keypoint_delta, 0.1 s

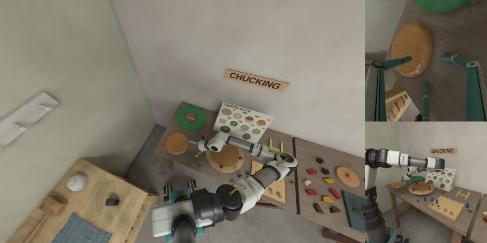R 55 993 364, -57 79 24, 73 61 -31, 94, tips 0 -52 199, 47 26 199, -47 26 199. Base. Head -10 58. Camera 1006, 0 85 53, 100 0 0

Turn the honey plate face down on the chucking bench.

R511501495504504499497498502t500500500i497499500m503499500 B500500500 E500500
